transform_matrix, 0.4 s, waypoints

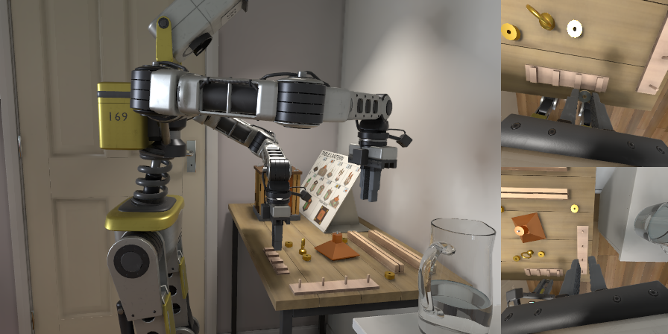R 535 -138 1015, 0 0 -100, 38 -92 0, 16. L 332 -17 847, 0 0 -100, 8 -100 0, 21. Base. Camera 218 -959 1199, 4 99 -14, 100 -4 2
right matrix: 0.923 0.384 -0.001 0.535 0.384 -0.923 0.004 -0.138 0.000 -0.004 -1.000 1.015; gripper: 0.016
left matrix: 0.997 0.076 0.004 0.332 0.076 -0.997 0.001 -0.017 0.004 -0.001 -1.000 0.847; gripper: 0.021
base: 0.000 0.000 0.000

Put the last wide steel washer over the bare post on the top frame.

right matrix: 0.923 0.384 -0.001 0.535 0.384 -0.923 0.003 -0.137 0.000 -0.003 -1.000 1.015
left matrix: 0.938 -0.345 -0.005 0.331 -0.345 -0.938 -0.001 0.133 -0.004 0.003 -1.000 0.912; gripper: 0.015
